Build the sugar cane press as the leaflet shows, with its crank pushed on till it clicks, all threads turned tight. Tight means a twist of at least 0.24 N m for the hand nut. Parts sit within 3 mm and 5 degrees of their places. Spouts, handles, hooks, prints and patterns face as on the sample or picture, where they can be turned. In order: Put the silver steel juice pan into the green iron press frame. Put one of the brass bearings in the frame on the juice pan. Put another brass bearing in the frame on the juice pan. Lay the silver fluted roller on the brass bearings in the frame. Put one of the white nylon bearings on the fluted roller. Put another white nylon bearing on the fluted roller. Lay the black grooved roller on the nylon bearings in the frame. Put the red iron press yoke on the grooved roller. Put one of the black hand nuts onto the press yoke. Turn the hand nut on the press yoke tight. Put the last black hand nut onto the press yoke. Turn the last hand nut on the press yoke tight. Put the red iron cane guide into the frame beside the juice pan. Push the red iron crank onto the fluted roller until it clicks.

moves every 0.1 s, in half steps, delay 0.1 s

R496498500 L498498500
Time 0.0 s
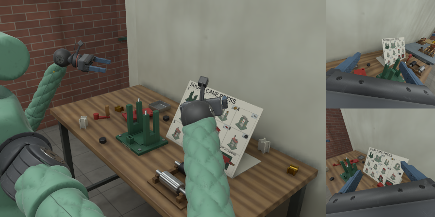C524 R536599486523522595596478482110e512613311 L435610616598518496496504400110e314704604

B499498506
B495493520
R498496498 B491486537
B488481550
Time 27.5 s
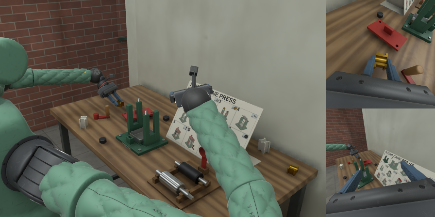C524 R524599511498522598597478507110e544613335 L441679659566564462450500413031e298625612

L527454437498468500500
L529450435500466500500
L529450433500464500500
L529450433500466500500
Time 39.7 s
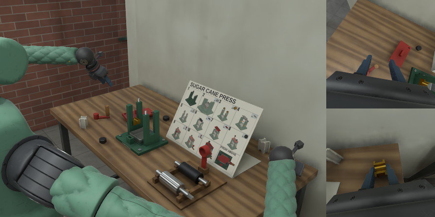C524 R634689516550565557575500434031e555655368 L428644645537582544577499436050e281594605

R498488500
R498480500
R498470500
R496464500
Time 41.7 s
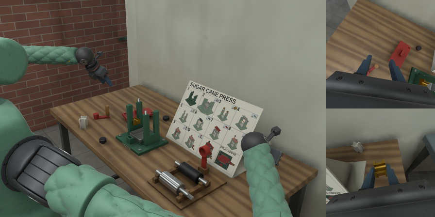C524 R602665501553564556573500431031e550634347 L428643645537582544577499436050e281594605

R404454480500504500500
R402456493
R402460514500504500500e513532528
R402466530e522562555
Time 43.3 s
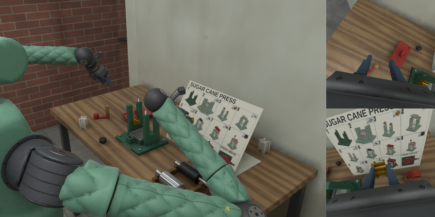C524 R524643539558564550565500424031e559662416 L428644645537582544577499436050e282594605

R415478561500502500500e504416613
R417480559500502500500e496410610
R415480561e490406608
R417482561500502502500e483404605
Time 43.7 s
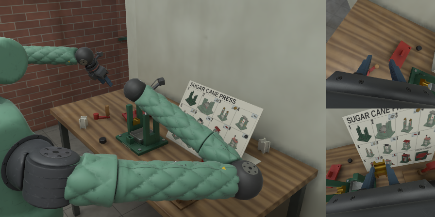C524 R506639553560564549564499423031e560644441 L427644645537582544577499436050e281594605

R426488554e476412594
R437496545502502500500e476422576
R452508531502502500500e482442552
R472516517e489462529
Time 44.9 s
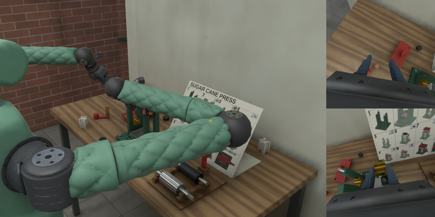C524 R488644568560564548562500422031e555614465 L427644645537582544577499436050e281595605

hold
hold
R500498496
R503500494
hold
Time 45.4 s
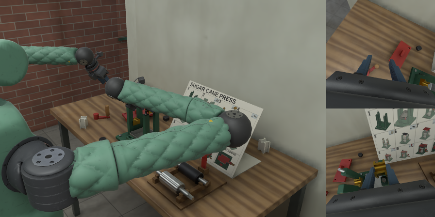C524 R488644568560564548562500422031e555613465 L427644645537582544577499436050e281595605

R500496496
hold
hold
hold
R501498494498500502500e498490502
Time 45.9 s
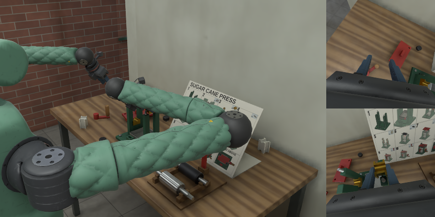C524 R488645567560564548562500422031e555614465 L427644645537582544577499436050e281595605

R501502494e502482496
R500504496e500490500
R498506496e500498502
R498506496e498494504
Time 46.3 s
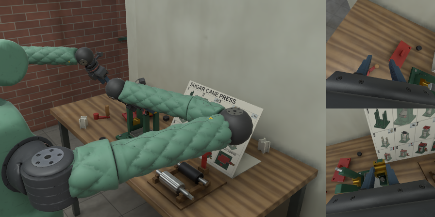C524 R488646567560565547562499422031e555611464 L427644645537582544577499436050e281595605

R500506498e500500502
R500500498e500504502
Re500504502
hold
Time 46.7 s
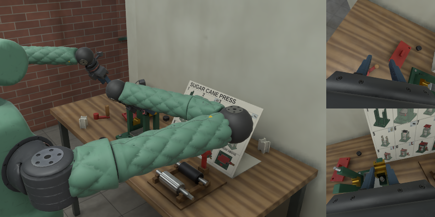C524 R488647567560565547562500422031e555609464 L427644645537582544577499436050e281595605

hold
R500500496e498500504
R500508496e500492500
R498518498e498486504
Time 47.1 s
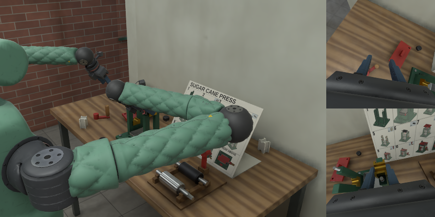C524 R488648567560565547562499422031e555609464 L427644645537582544577499436050e281595605

R498528498e497494506
R500536498502498500500e500508502
R500546498
R500548496
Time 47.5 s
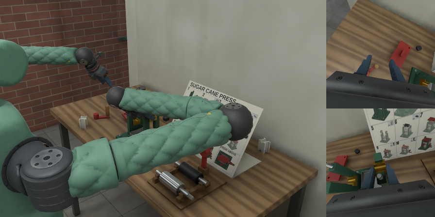C524 R488656567559565548563500422031e555607464 L427644645537582544577499436050e281595605

R500548496
R500546498
R500540498
R500534498e495520510
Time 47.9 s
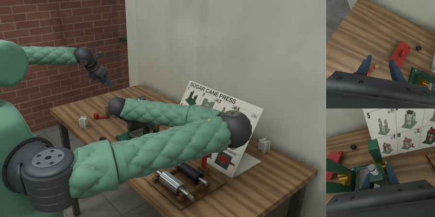C524 R488667567559565548563500422031e555614465 L427644645537582544577499436050e281595605

R500524498
R500516496
R500512498
R500500498
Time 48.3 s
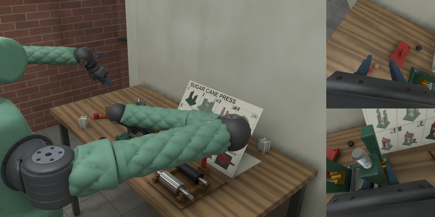C524 R488673567559565548563500422031e555617465 L427644645537582544577499436050e282594605

hold
hold
R500496498500500500511
hold
hold
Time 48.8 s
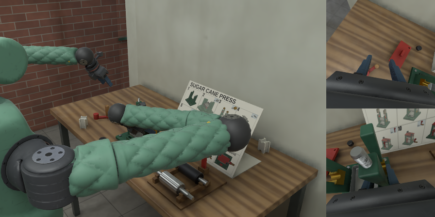C524 R488673567559565548563500422035e555617466 L427644645537582544577499436050e281594605

R500498496
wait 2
R498496498 L503496494500500500512
R495490493 L508494485502504502500
R487482487 L515494469502508504500
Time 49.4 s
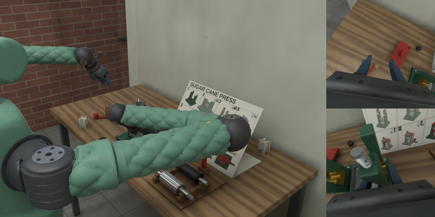C524 R488673567559565548563500422042e555617466 L428644645537582544577499436050e282594605

R476472477 L526492448503514508500
R469462469e493464513 L538490428503520510500
R468454456500498500500e493434507 L548488411503524512500
R474452445498496502508e501446492 L551488403505526513500e561470515
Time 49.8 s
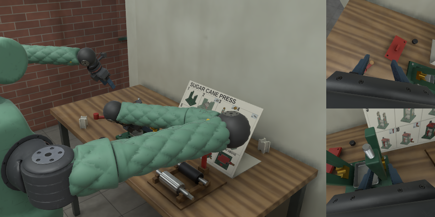C524 R484667563559565548563500422042e554613467 L433643635537583542570504429062e286592606

R491454433496496504500e516472462 L551490403505526513500
R510458425496494504500e529480433 L551490401504526515500
R532464423495490506500e537488401 L553490401502526514500
R550470427493488507500e544490372 L551490403502526514500
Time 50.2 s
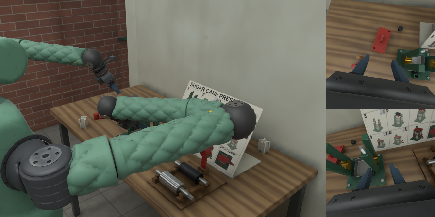C524 R481657549556567549566500425050e557603458 L444641613536585537553514416062e299584609

R567470441493486507500e537494359 L551488403504528515500
R579474456491486507500e532502355 L551488401504528515500
R589476477491486507500e521504365 L551490403503526512500
R597478492493488505500e513506379 L551494403503528512500
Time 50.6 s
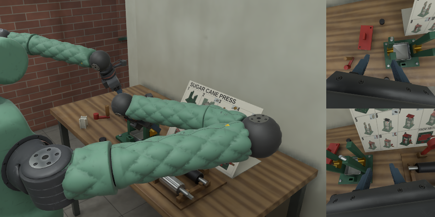C524 R495652536547572550573500432050e564601428 L455639592534588533533522408062e316576610

R598480503493488505500 L549496405504528515500
R598478507493488505500 L549500405505526513500
R598480509493488505500 L549506405507526511500
R596480508493488505500 L549510405509528509500e606482487
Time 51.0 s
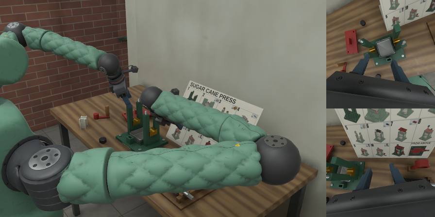C524 R517648535539577550580500439050e566602404 L466639571531590529511527404062e336570609

R588480507494488503500 L548514407511528507500e609482482
R574482506496490504500 L548518409512526505500e607488479
R554486506496494502500 L546522408512528505500e609494476
R532490503498496500500 L546524410512528505500e608498471
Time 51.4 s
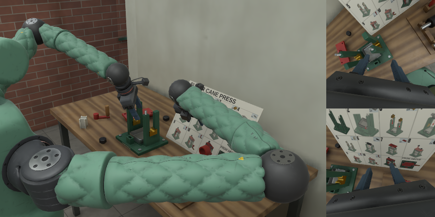C524 R537644537531581550585500447050e565603392 L477643549532590531489535407062e360565604

R512492503500498500500 L546526412513526505500e610500468
L546526412513526505500e611504462
R496496500 L548526409512528503500e607504457
L546528408512526503500
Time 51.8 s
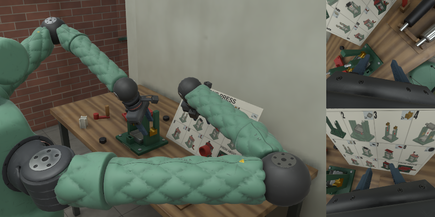C524 R542643537530582549586500448050e565603391 L488649530534588533469544416062e383563596

L546526408513528505500
L548526409513528505500
L548526411512526503500e597510438
L548530411512526503500e596512434
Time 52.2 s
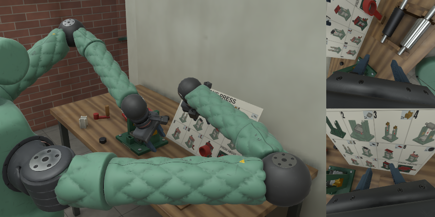C524 R542643537530582549586500448050e565603391 L499656509538586534451550429062e405563583

L543532418512526503500e585518437
L536536429512522503500
L523538450508516503500
L513536469504510502500
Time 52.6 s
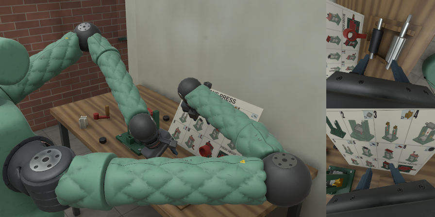C524 R542643537530582549585500448050e565603391 L508664491541584535437554444062e424564568

L506528485
L501516494
L498506498
hold
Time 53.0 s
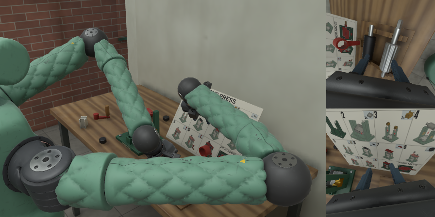C524 R542643537530582549586500448050e565603391 L511670487542584534434554448062e429568565

hold
R498496500
hold
hold
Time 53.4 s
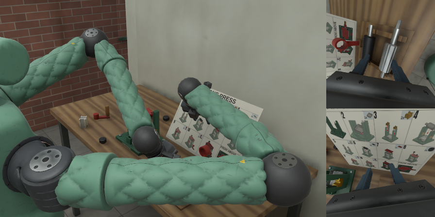C524 R542643537530582549585500448050e565603391 L511671487542584534434554448062e429569565

R496496502
R494496503
hold
hold
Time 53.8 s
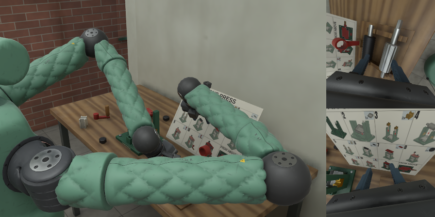C524 R541643538530582549586500448050e565603392 L511671487542584534434554448062e429569565

L496498500
L496506500
L496516500500500498500
L496528500
L496536500
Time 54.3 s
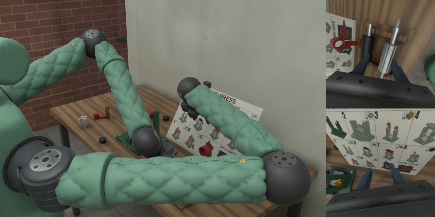C524 R541643538530582549585500448050e565603392 L511673487542584534434555448062e430570565

L496538500
L498536502
L500528502e512522497
L498514500e508514497
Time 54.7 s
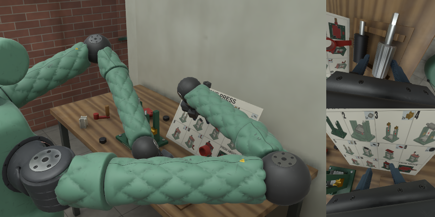C524 R541643538530582549585500448050e565603392 L510681487542584534434554448062e432575565

L496504498e504510502
Le504508500
L498496500
L498496500500500498460
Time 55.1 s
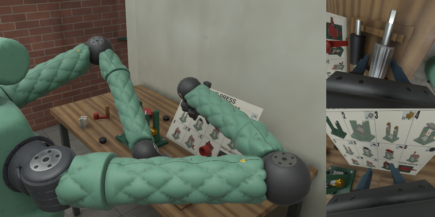C524 R541643538530582549586500448050e565603392 L510684487543584534434555448062e433576564

L498496500500500500460
L498496500500500500460
R496496500 L498496500500500500460
L498498500500500500490
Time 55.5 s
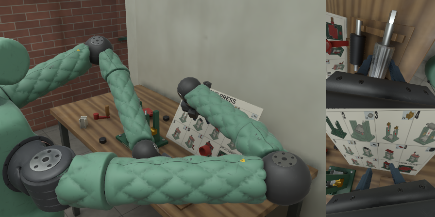C524 R541643538530582549585500448050e565603392 L510683487543584534434555448047e433576564

L498498500500500500490
L498496500500500498490
L498490500
L498480500
L498464500
L496450498
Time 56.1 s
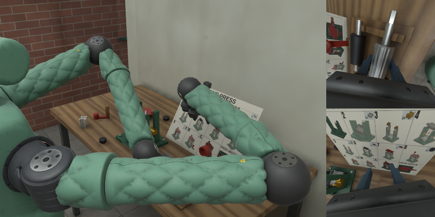C524 R542643538530582549585500448050e565603392 L511683487543584534434554448047e433576564

L492446495
L492456495
hold
L498488500
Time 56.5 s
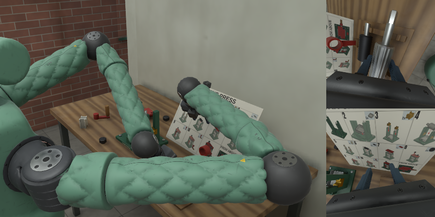C524 R541643538530582549586500448050e565603392 L510675487543584534435555448047e430571565

hold
hold
L491480507
L486468519
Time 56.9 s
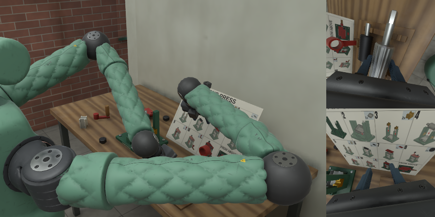C524 R542643538530582549585500448050e565603392 L511675487543584534435555448047e430571565

L482450538e463480526
L476438552e448472535
L473426563e433466543
L470422569e425466544
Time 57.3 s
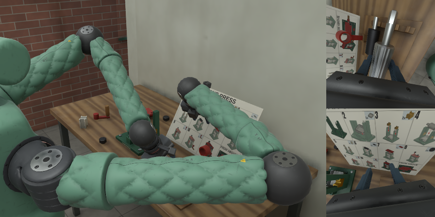C524 R541643538530582549586500448050e565603392 L508667495543584534435555448047e421566571

L472420573e421466542
L470416575e415468543
L470418573e415472541
L470422575e413478539
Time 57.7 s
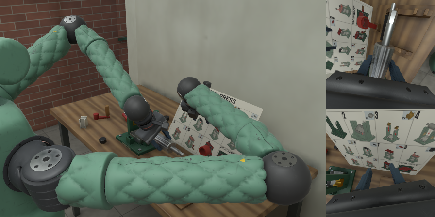C524 R541643538530582549585500448050e565603392 L502652511543584534434554448047e403557582

L467426581e412484537
L467434583e414492535
L464446589500500498500e414500535
L464458591e414508537
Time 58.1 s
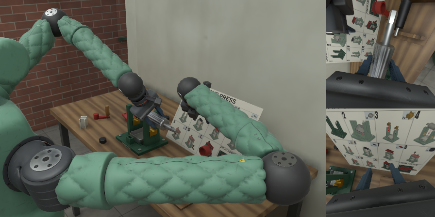C524 R541643538530582549586500448050e565603392 L496638529543584534434554448047e382553590

L462472592e420518536
L461484596e422524534
L461494596e428530530
L461498596e431534529
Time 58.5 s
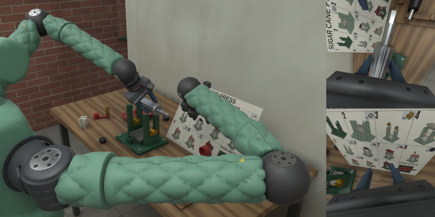C524 R541643538530582549586500448050e565603391 L489633551543584533434554448047e362555599

L462506594e433536527
L462514590e441538524
L468524571e460538520
L476538552e476540518
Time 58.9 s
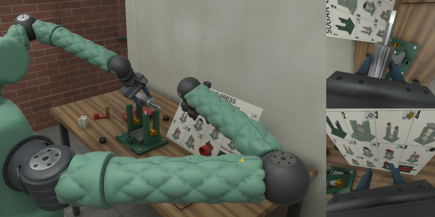C524 R541643538530582549586500448050e565603391 L482637572543584533434555448047e346562605

L485552531e496542516
L491562513e510544515
L494562501e519542514
L494556497e521540512
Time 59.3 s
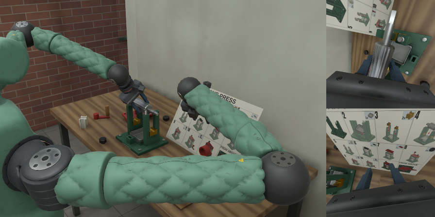C524 R541643538530582549585500448050e565603391 L479650581543584534435555448047e342570609

L494544495e523534509
L496528496e515526508
L496512496e514516503
L494502497e512512501
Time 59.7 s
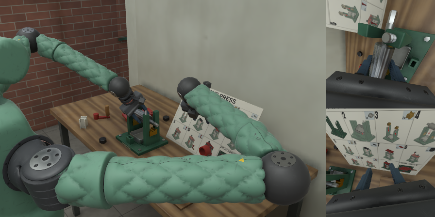C524 R541643538530582549586500448050e565603391 L479663581543584534435555448047e345577611

Le508508501
hold
L496488498
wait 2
L494490497
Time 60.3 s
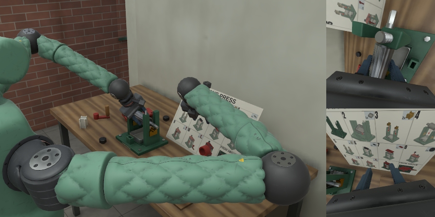C524 R541643538530582549585500448050e565603391 L479665581543584533435554448047e345577611

L494494495
L494498497
L496498498
L496498498
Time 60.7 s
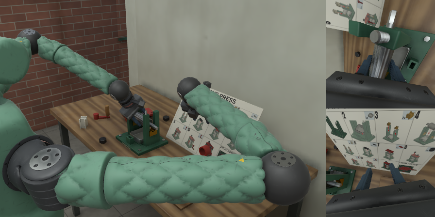C524 R541643538530582549585500448050e565603391 L478666581543584533435555448047e346578611

L494500497
L494500497
L496500498
L496500500e514510500
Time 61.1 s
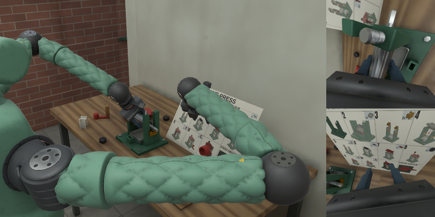C524 R541643538530582549585500448050e565603391 L478668580543584533435555448047e346580612

L496500500e512506499
L496500498e510510501
L494500497e510512501
L494500497e510514501
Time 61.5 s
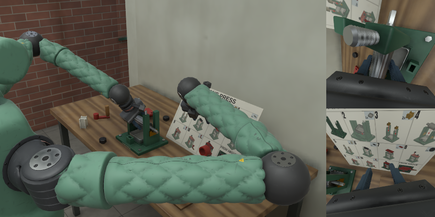C524 R541643538530582549585500448050e565603391 L479671580543584534435555448047e347581612

L496498498e510510501
L496490498
hold
L496490500
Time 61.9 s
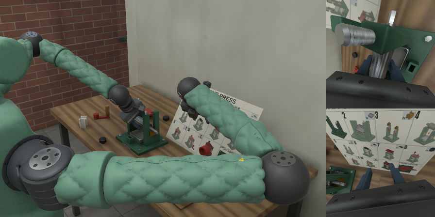C524 R541643538530582549586500448050e565603391 L478671580543584534434555448047e347581612

hold
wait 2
L498498500500500500511
hold
hold
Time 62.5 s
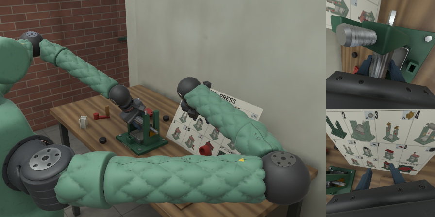C524 R541643538530582549585500448050e565603391 L479671580543584534434554448049e347581612

hold
hold
hold
hold
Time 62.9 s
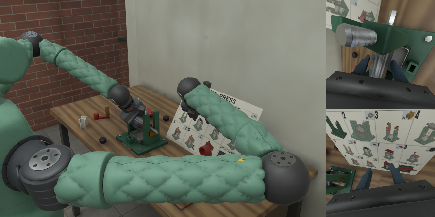C524 R541643538530582549586500448050e565603391 L479671581543584534434554448058e347581612

L496496500500500500460
L496496500500500500460
L498496500500500498460
L498498500500500498490
